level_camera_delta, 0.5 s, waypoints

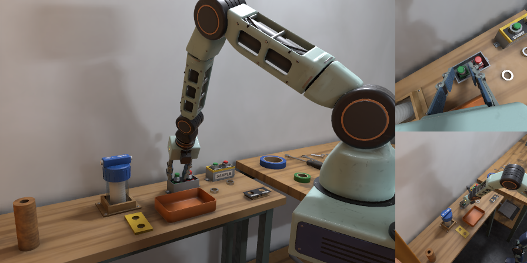R -62 436 1090, -16 83 53, 96 1 27, 42. Camera 505, 1 24 97, 100 -3 0

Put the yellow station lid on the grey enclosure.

R490461475497498499528
